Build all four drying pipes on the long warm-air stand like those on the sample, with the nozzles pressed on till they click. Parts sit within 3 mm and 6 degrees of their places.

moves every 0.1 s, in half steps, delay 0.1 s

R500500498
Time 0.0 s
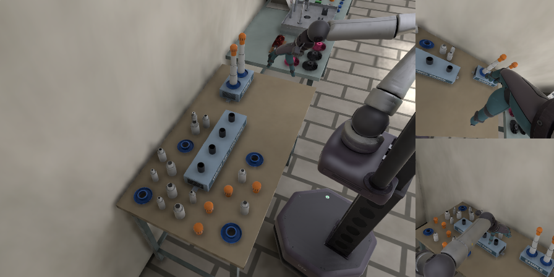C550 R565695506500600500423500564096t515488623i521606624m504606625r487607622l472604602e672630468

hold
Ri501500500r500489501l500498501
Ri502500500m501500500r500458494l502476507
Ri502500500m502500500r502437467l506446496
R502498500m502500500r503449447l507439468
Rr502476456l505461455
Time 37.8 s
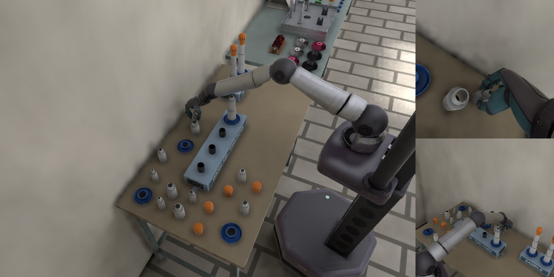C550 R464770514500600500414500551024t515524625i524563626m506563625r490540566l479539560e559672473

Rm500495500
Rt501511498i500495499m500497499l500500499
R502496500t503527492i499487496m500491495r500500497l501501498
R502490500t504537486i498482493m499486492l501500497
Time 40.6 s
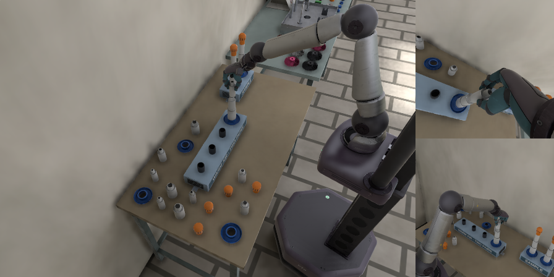C550 R512713502500600500419501558019t516527624i524561626m506560625r490543556l478542551e603615453

hold
R502502500502500502500
R502508502504500504500
R502512502
R502512500
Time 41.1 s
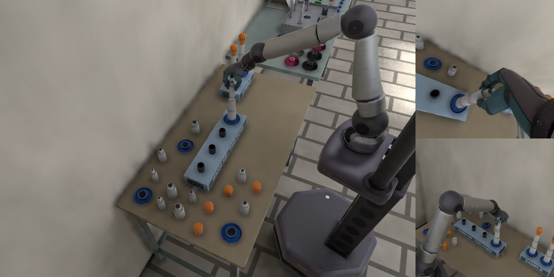C550 R512714503499600501419498558019t516527624i524561626m506560625r490543556l478542551e603615453

R502512500500500502500
R502512500
R502512500
R502512500
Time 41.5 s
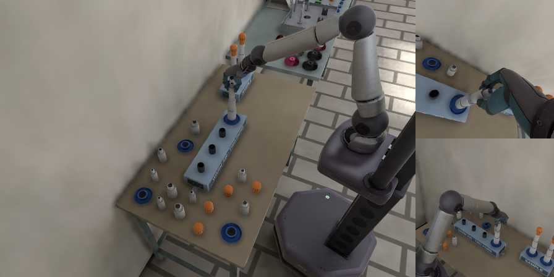C550 R512716503498600501419498558019t516527624i524561626m506560625r490543556l478542551e602616453

R502512500
R502512500
R502512500
R502512500
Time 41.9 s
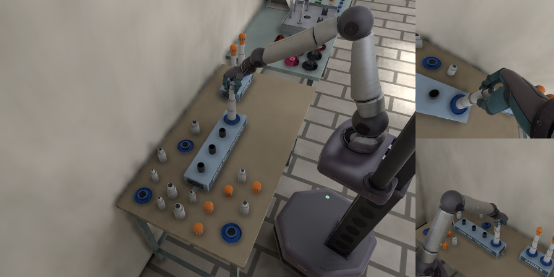C550 R512718503498600501419498558019t516527624i524561626m506560625r490543556l478542551e601616454

R504510500t503533487i497482493
hold
hold
hold
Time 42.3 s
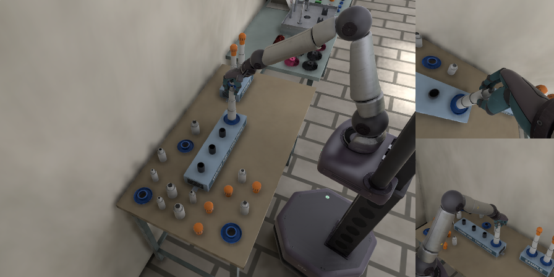C550 R512720503498600501419498558019t515527624i524561626m506560625r490543556l478542551e600617454

hold
R502500500t501519495i498490497m500492497
R502498500t500502500i500499500m500499500
R502492500t500498500i500502500m500502500
R502484500t500497500i500504500m500504500
R502468498t500493499i500510499m500510499r500499502l500499501
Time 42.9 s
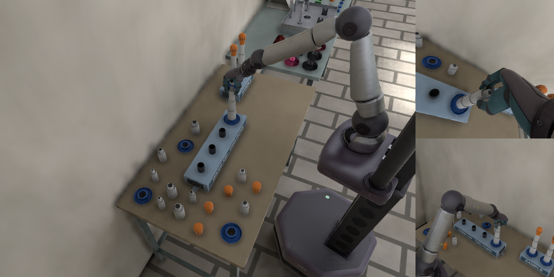C550 R512719503498600501419498558024t515524625i524564626m506563625r490543556l478542551e600616454

R502454492500498500500t500481499i500522499m500522500r500498504l501498503
R499442470500492500500t500485500i500519500r501497505l501498506
R494440442500484500500t500491500i500512500r500499506l501499503
R492458408500476500500t500499500i500503500m500503500l500500502
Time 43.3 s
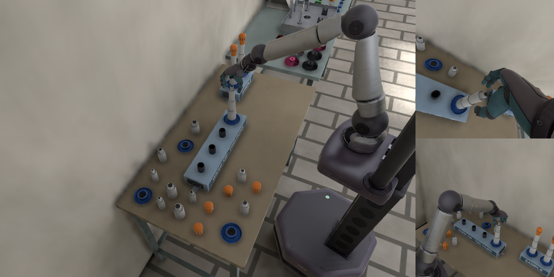C550 R512711499498600501417498555061t515508624i524584625m506584625r490540561l479539556e605614451

R494486384500468500500r500500504l500500502
R497516372500464500500r500500502
R501536370500464500500r500500502
R507548372498464498500l500500502
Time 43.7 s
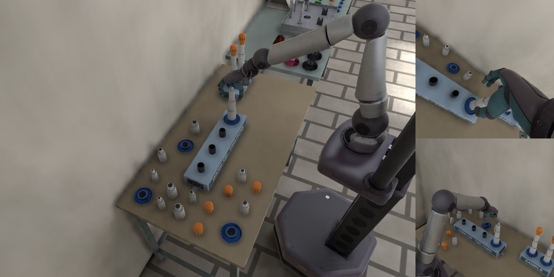C550 R510711479498600501408498538061t515509624i524585625m506584625r490541565l478539558e608612447

R511556373498464498500
R517560377498464498500
R523566381500466500500l501500501
R529568383500466500500
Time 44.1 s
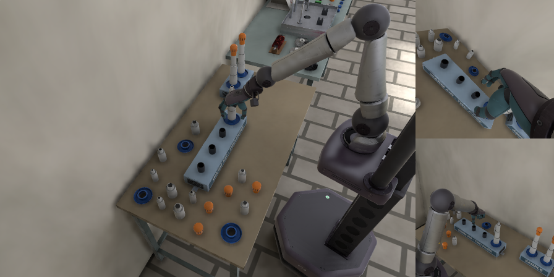C550 R513723455499600501401499516060t515509624i524585625m506584625r490541566l479539560e607612446

R534570387498466500500
R538572388498466500500
R542574390498468500500
R546576392500468500500
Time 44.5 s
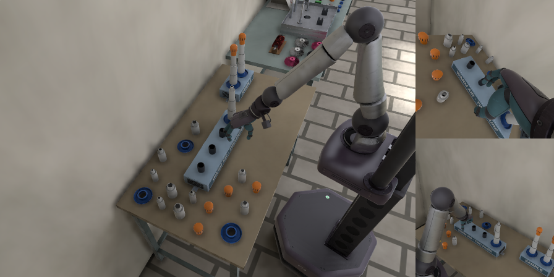C550 R519735436499600500400499496060t515509624i524585625m506584625r490541566l479539560e601613443

R550578396500468498500
R554580400500468498500
R556580404500470500500
R555574414500474500500e434528451
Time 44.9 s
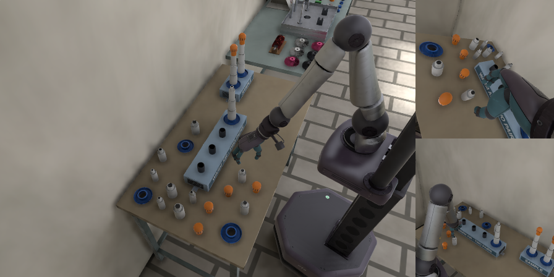C550 R527749419500600500402500478060t515509624i524585625m506584625r490541566l479539560e591616437

R549564428500478500500e440528454
R538550448500484500500e451526466
R527538465498488500500e461522477
R515522481e476514489
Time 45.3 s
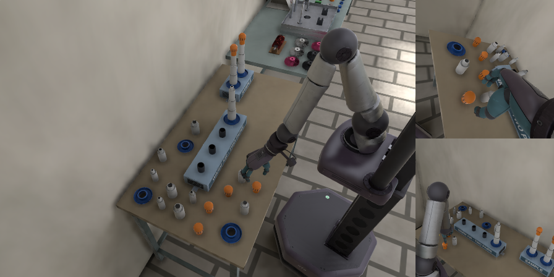C550 R533757410500600500405500469060t515509624i524585625m506584625r490541566l479539560e582621430

Re488508494
hold
hold
R502520500t500506500i500495500m500495500
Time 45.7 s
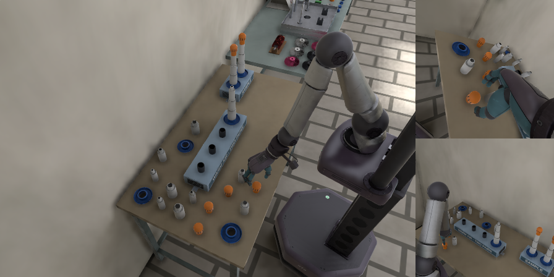C550 R534758409500600500405500468060t515509624i524585625m506584625r490541566l479539560e580622429

R502540500
R502558500i500495500m500495500
R502558500t500504500i500495500m500495500
R502548502t500504500i500495500m500495500
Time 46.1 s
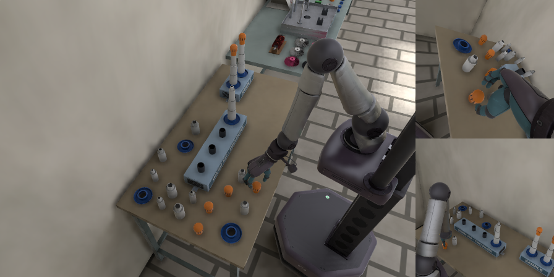C550 R534768409500600500405500468047t515515624i524578625m506577625r490541566l479539560e572628428

R502534500i500495500m500495500
R502518500t500504500i500495500m500495500
Rt500504500i500495500m500495500
Rt500504500i500495500m500495500
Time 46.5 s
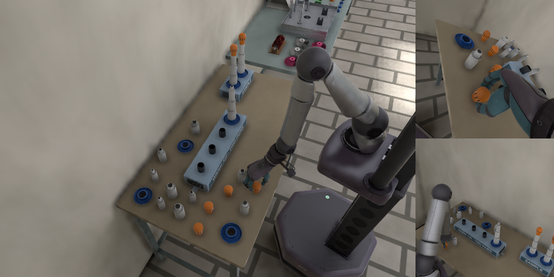C550 R534771409500600500405500468037t515519624i524572625m506571625r490541566l479539560e568632428

Rt500504500i500495500m500495500
Rt500504500i500495500m500495500
Rt500499500i500498500m500501500
Rt501517496i499493498m500493497r500500499l500500499
Rt503534488i498485495m500485493r500500497l500500497
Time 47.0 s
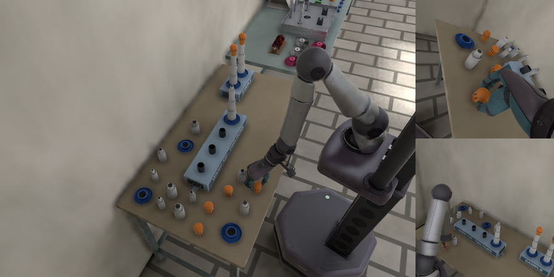C550 R533771409500600500405500468032t515521624i524568625m506568625r490541566l479539560e568632428

R504492502t505546480i497478492m499478490
R502482502r500500497l501500497
R502462504500502500500t505544480i497476491m499477490r500500497l501501498
R500442510500504500500l501501498
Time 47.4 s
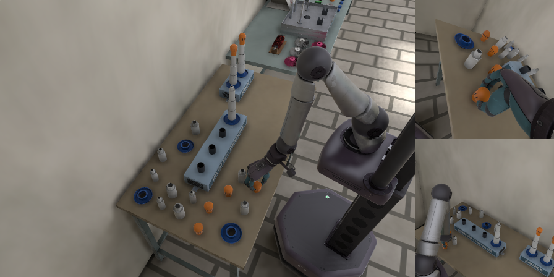C550 R534769410500600500405500468028t515524624i524567625m505567625r490540562l479540556e570630428

R495420526500510500500r500500497l500500498
R492406546500518500500
R487396567500528500500r500501497l500500498
R485394583500534500500
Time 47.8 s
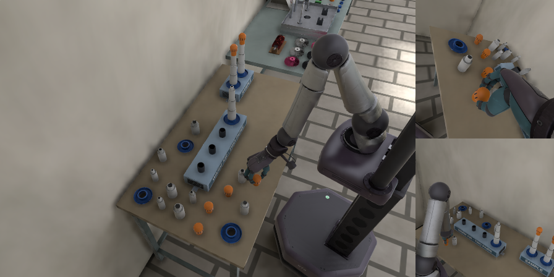C550 R532754416500600500403500477028t515524624i525567625m505567625r490541559l479540554e585619432

R480394593502538500500
R478398601502540500500r500501498l500501498
R478402605500542500500
R478406609500544500500
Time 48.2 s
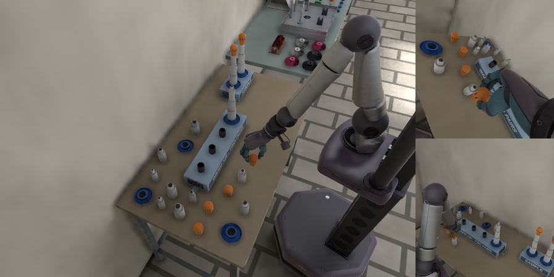C550 R528737432500600500400500500028t515524624i525567625m505567625r490542556l478541551e603611435

R478408611500546500500r499501499l500501499
R476412611500546500500
R476414613500546500500
R476418615502546500500
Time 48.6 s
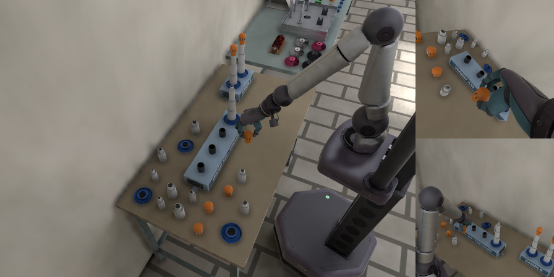C550 R524722451500600499404500527028t515524624i525567625m505567625r490543556l478542551e613608434

R477420617502548500500
R477424617502546500500
R477426619500540500500
R475430621500532500500
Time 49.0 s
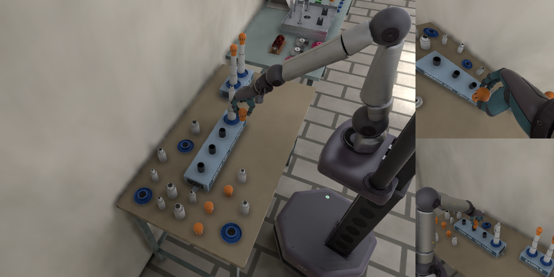C550 R520710468500600500413500549028t515524624i525567625m505567625r490543556l478542551e614608433

R475434625
R475438623
R477452617502502500500
R480468603
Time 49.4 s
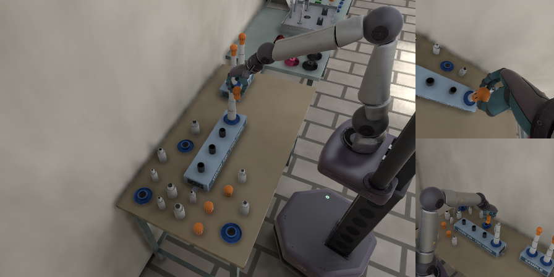C550 R515700489501600499419501558028t515524624i525567625m505567625r490543556l478542551e609610440

R485492577t507544479i495476490
R492508550
R499512524
hold
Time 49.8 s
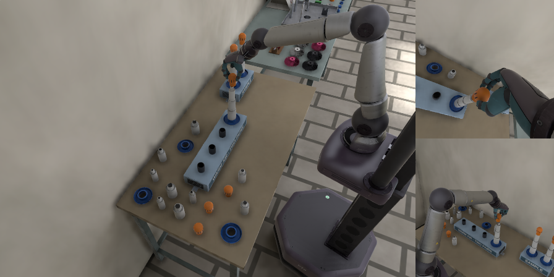C550 R512698502501600500419501558028t517524624i523567625m505566625r490543556l478542551e606612445

hold
hold
R502498500
R502500500500500502500t503545479i497475491m501479491
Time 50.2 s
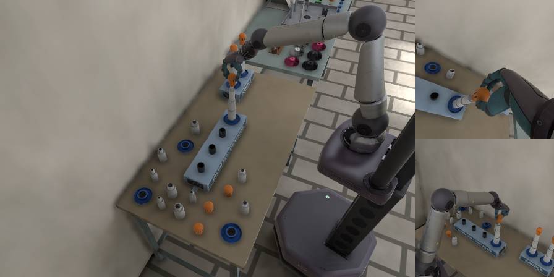C550 R512699502501600500419500558028t517523624i523567625m505566625r490543556l478542551e605612445

R502504500498500502500
R502508502
R502510502498500502500
R502512502498500502500
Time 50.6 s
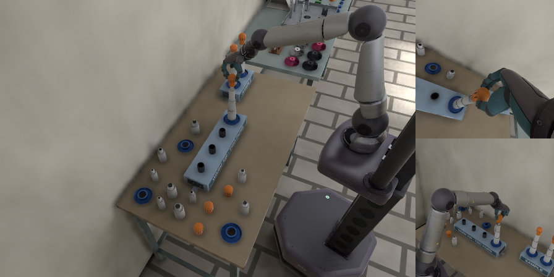C550 R512700503500600499419500558029t517523624i523568625m507567625r490543556l478542551e605612446

R502512500
R502512500
R502512500t502544479
R504512500
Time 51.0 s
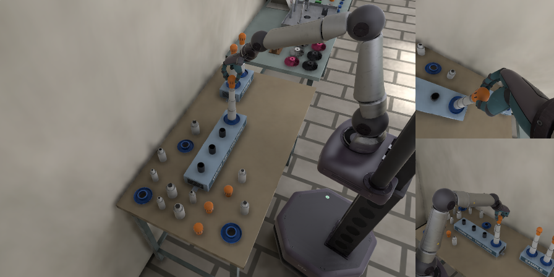C550 R512702503499600499419500558029t517523624i523568625m507567625r490543556l478542551e605613447

R504512500
R504512500
R504514500
R502516500
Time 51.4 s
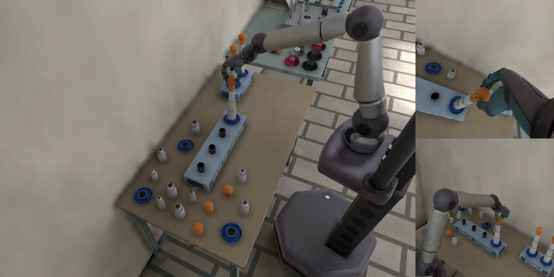C550 R512703503499600499419500558029t515523624i523567625m507567625r490543556l478542551e604613447

R502518500
R504516498
R504520498
R504522498
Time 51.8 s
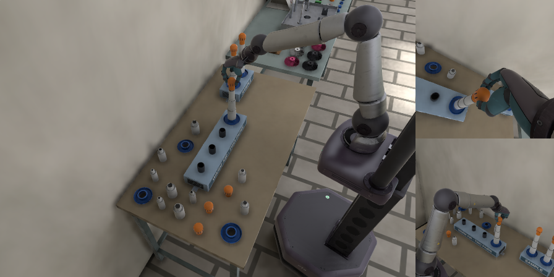C550 R512705503498600499419499558029t515523624i523567625m507567625r490543556l478542551e604613448

R504524500
hold
hold
R504514500t503537486i499481493m498482492
R504512500t501515497i500492498m499493498
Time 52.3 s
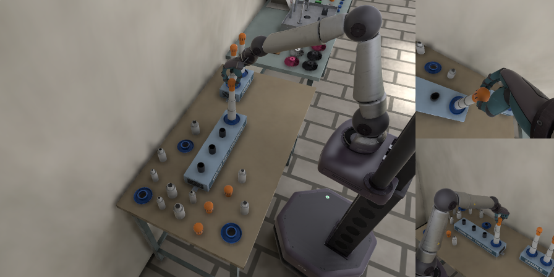C550 R512706503498600499419499558029t515523624i524567625m506567625r490543556l478542551e603614448

R504508500t500499500i499501500m500501500
R504500500t500497500i499503500m501503500
R502484498t500496499i499505500m501505500
R498466492t500487500i500516500m501515500r500499502l500499501
R483464469500496500500t500484500i500519500m500518500r500498506l501498505
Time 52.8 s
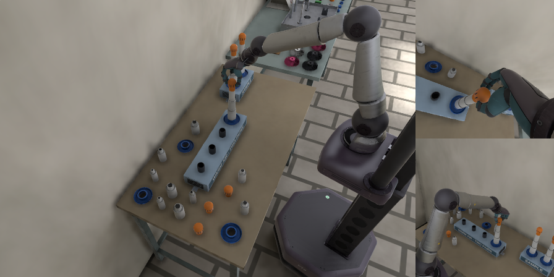C550 R512706503499600498419500558038t515519624i523571625m507571625r490543556l478542551e604613447

R466480445500492500500t500489500i501513500m499513500r500499504l500498504
R445516426500488500500t500497500i501504500m499505500r500499507l501498506
R433546423502486500500
R427570425502486500500r500499505l501500504
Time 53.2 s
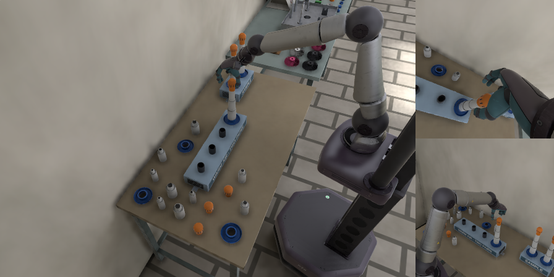C550 R504705492499600499416500554065t515506624i524587626m507587625r490540564l478539557e600614445

R427580433500486500500r500500502l501500502
R426586441500488500500l500500501
R426590449500488500500
R424594455502488502500
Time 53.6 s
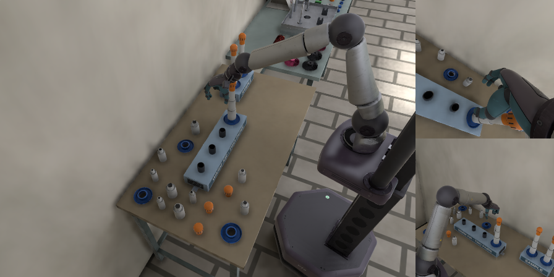C550 R492718483500600499412501548065t515507624i524586626m507587625r490540566l479539559e587620445

R422596461500488502500
R423598469500488502500
R421598475500488500500
R421598481500488500500
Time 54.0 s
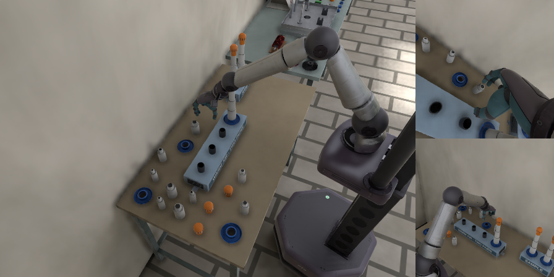C550 R479734476500600499409501541065t515507624i524586626m507587625r490540566l478539559e572632447

R419598485502488502500
R420600491502488502500
R422600495502490502500
R432592501500492502500
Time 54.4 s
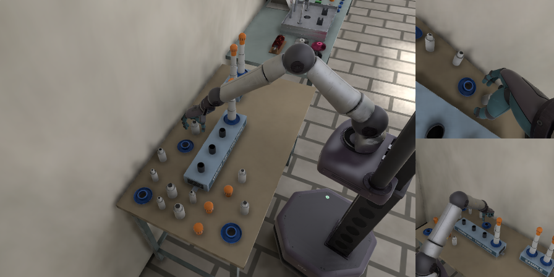C550 R464751474501600500406501535065t515507624i524586626m507587625r490540566l478539559e559649450

R444580502500494502500
R460562504500494502500
R476546503
R488526502
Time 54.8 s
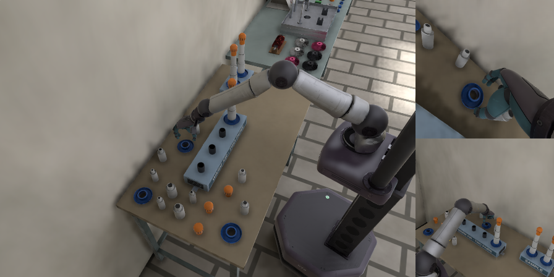C550 R454766474501600500405501530065t515507624i524586626m507587625r490540566l478539559e552663452

hold
hold
hold
hold
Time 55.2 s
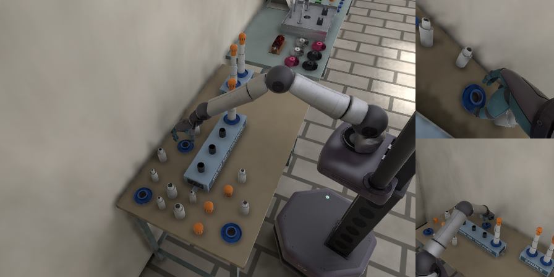C550 R454768474500600500405500530065t515507624i524586626m507587625r490540566l478539559e552665453

R502518500t500506500i500496500m500495500
R502536500
R502548500t500506500i500496500m500495500
R502542500t500505500i500495500m500495500
R504528500t500504500i500495500m500495500
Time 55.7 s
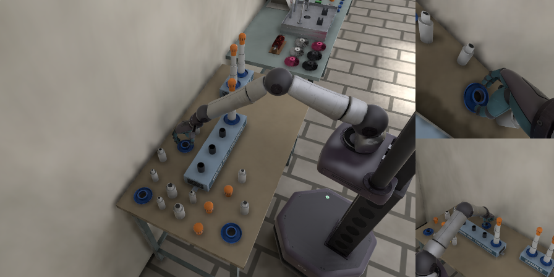C550 R453774474500600500405500530053t515514624i524581626m506581625r490540566l478539559e550669453

R504516500t500504500i500495500m500495500
Rt500503500i500495500m500495500
Rt500504500i500494500m500495500
Ri500494500m500495500
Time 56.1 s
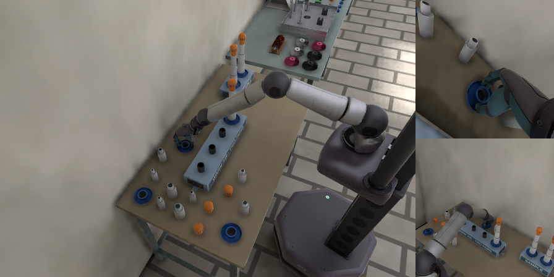C550 R454777474500600500405500530043t515517624i524576626m506575625r490540566l478539559e550671453

Rt500504500i500494500m500495500
Rt500501500i500499500m500499500
Rt501519496i499492498m500492497r500500499l501500499
Rt503536489i498484495m499484494r500500497l501500497
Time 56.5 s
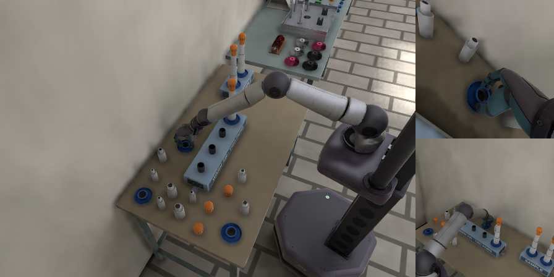C550 R454777474500600500405500530038t515519624i524571626m507572626r490540566l478539559e550671453

Rt505546480i497477492m499478490
R502492500t505545481r500500497
R502482500t506545481i497475492m499476490r500500497l501501497
R506462502
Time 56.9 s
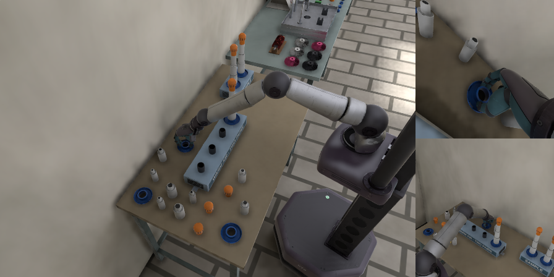C550 R454776474500600500405500530035t515521624i524571625m506571625r490540562l479539556e550670453

R514444501t506545480r500500497
R532424503500502500500i497476492r500501497l500500498
R552412504500504500500
R576406507500506500500
